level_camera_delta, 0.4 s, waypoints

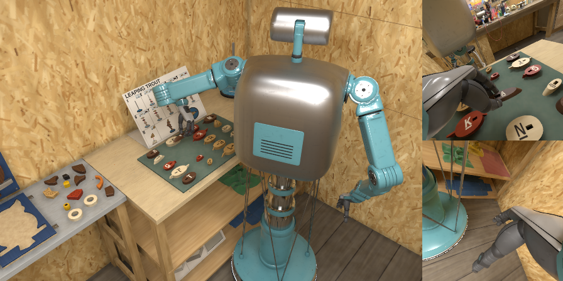R 562 1313 1111, -14 96 -24, 6 25 97, 96, tips 15 -12 123, 21 106 124, 4 106 125. L -185 1015 1396, -24 93 -26, -73 0 68, 14, tips 15 -32 125, 21 -60 126, 4 -61 125. Base. Camera 1950, -3 61 79, 100 5 0

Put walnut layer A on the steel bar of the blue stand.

Rt500500500 L500433550500450500487t501493498i499506498m500502499
